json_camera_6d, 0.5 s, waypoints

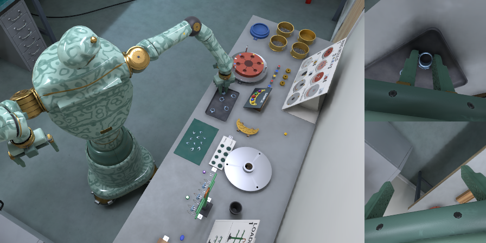R -505 121 1095, -1 52 86, 87 -42 26, 110. L 235 -174 1788, 3 62 78, 95 -27 17, 23. Base. Camera 1454, 1 -52 -86
{"right": {"position": [-0.505, 0.121, 1.095], "rotation": [-0.496, -0.746, 0.445, 0.868, -0.420, 0.264], "gripper": 0.110}, "left": {"position": [0.235, -0.174, 1.788], "rotation": [-0.315, -0.738, 0.597, 0.948, -0.266, 0.172], "gripper": 0.023}, "base": [0.000, 0.000, 0.000]}

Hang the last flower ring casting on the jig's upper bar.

{"right": {"position": [-0.504, 0.121, 1.095], "rotation": [-0.496, -0.745, 0.446, 0.868, -0.420, 0.264], "gripper": 0.110}, "left": {"position": [0.236, -0.193, 1.756], "rotation": [-0.314, -0.738, 0.597, 0.949, -0.265, 0.172], "gripper": 0.000}, "base": [0.000, 0.000, 0.000]}
